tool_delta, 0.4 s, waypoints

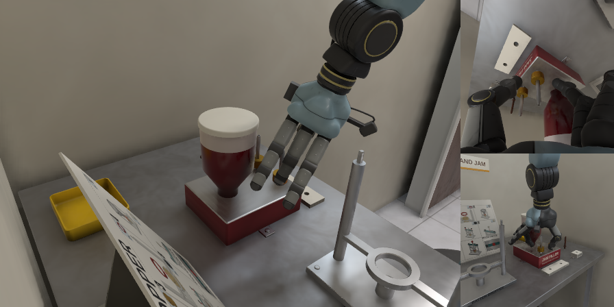R 116 368 599, -33 94 8, -36 -5 -93, 60, tips 0 -42 176, 30 123 158, 0 41 178, -30 124 157. Camera 1268, 1 50 87, 100 -1 0

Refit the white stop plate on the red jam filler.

R503484490493509474535t500480500i500501499m500519500r500500500
